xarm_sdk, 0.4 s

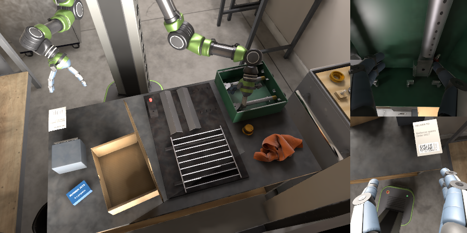R 373 -142 134, 48 13 -87, 26 -97 0, 126, tips 0 -75 146, 12 74 147, -12 74 147. L 357 650 44, 7 -25 -97, 98 21 1, 100, tips 0 59 145, 12 -58 147, -12 -58 147. Base. Camera 1009 386 982, -50 -2 -86, -5 100 0
right.set_servo_cartesian([372.8, -142.0, 133.7, 179.9, -29.9, 14.9])
right.set_gripper_position(850)
right.move_thumb(0.0, -74.9, 145.6)
right.move_index(11.5, 73.7, 146.7)
right.move_middle(-11.5, 73.6, 146.7)
left.set_servo_cartesian([356.9, 650.2, 43.8, 179.2, 15.0, 102.1])
left.set_gripper_position(676)
left.move_thumb(0.0, 59.4, 145.3)
left.move_index(11.5, -57.8, 146.5)
left.move_middle(-11.5, -58.3, 146.6)
base.move(0.0, 0.0, 0.0)

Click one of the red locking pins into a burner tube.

right.set_servo_cartesian([372.8, -142.1, 133.7, 179.9, -29.9, 14.9])
left.set_servo_cartesian([356.2, 655.9, 42.4, 179.3, 15.0, 102.1])
left.set_gripper_position(675)
left.move_thumb(0.0, 58.6, 145.4)
left.move_index(11.5, -57.2, 147.2)
left.move_middle(-11.5, -58.4, 146.5)
base.move(0.0, -0.1, 0.0)
